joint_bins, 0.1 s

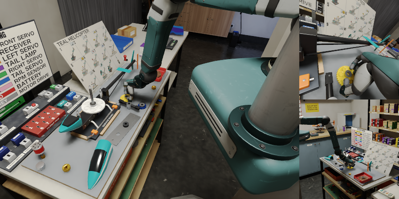R joints -30 81 87 -27 26, 552 318 19, -5 27 -96, 99 17 0, 20, tips 17 22 107, 17 71 108, 6 43 74. Torso joints 873. Base. Camera -188 359 604, 76 -17 -63, -18 -98 5

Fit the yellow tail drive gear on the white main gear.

128 128 128 128 128 45 128 128 128 128 127 128 128 128 128 128 128 128 128
